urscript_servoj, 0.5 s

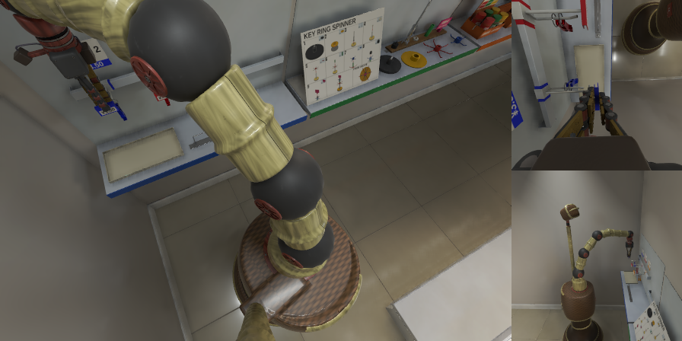R joints -18 21 13 68 3 76 118, 662 216 326, 1 6 -100, -98 19 0, 8. Torso joints 155. Base. Camera 28 156 826, 35 -28 -89, -61 -79 0
servoj([-0.3069, 0.3683, 0.2304, 1.1899, 0.0528, 1.3235, 2.0598])
rq_move(239)
set_torso([0.155])
set_base([0.000, 0.000, 0.0000])

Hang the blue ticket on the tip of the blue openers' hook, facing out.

servoj([-0.3028, 0.3629, 0.2338, 1.1952, 0.0505, 1.3087, 2.0643])
rq_move(243)
set_base([0.000, 0.000, -0.0001])
